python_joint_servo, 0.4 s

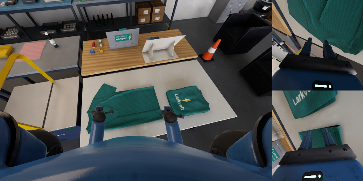R joints -3 -27 116 -14 -60 -83, 382 -248 141, 51 -19 -84, -86 -4 -51, 40. L joints 3 -26 113 -23 -56 95, 383 307 140, 51 36 -78, -85 9 -51, 40. Torso joints 844. Base. Head 0 60. Camera 95 0 953, 50 0 -86, 0 -100 0
right.servo_j([-0.049, -0.463, 2.029, -0.246, -1.041, -1.444])
right.gripper.move(0.040)
left.servo_j([0.059, -0.451, 1.980, -0.407, -0.979, 1.663])
left.gripper.move(0.040)
torso.move(0.844)
base.move(0.000, 0.000, 0.000)
head.move(0.002, 1.045)

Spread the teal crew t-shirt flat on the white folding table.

right.servo_j([-0.051, -0.242, 1.977, -0.167, -1.308, -1.546])
left.servo_j([0.038, -0.242, 1.928, -0.368, -1.208, 1.514])
